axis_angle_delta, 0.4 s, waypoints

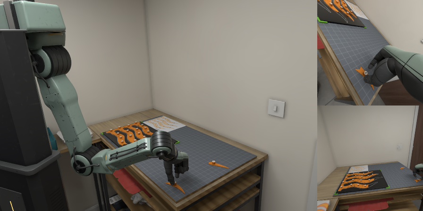R 235 -405 52, 2 0 -100, 99 -12 2, 15, tips 20 32 149, 21 80 150, 8 52 89, -13 48 80. Base. Camera -531 -688 628, 88 38 -29, 38 -92 -7

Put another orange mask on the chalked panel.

position: 0.2 0.2 -1.6; rotation: -0.83 0.51 0.24 0.1; gripper: 0.6; thumb: 0.0 0.4 0.0; index: 0.0 -0.5 0.0; middle: 0.0 0.0 0.1; ring: 0.0 0.0 0.1
base: 0.0 0.0 0.0
